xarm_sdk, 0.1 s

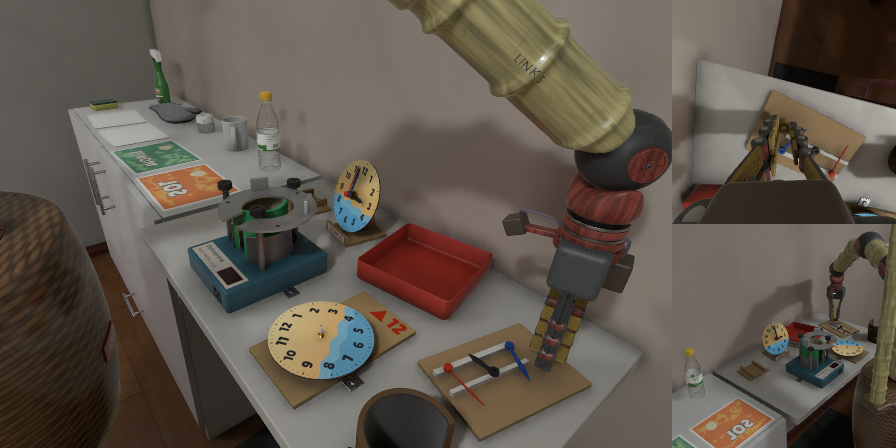R 779 -214 43, 1 0 -100, -79 -61 -1, 15. Camera 389 -516 452, 25 84 -49, 96 -27 2
arm.set_servo_cartesian([779.1, -214.2, 43.1, -179.5, -0.3, -52.1])
arm.set_gripper_position(98)

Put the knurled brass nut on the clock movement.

arm.set_servo_cartesian([744.6, -199.5, 60.5, -180.0, -0.1, -38.6])
arm.set_gripper_position(63)
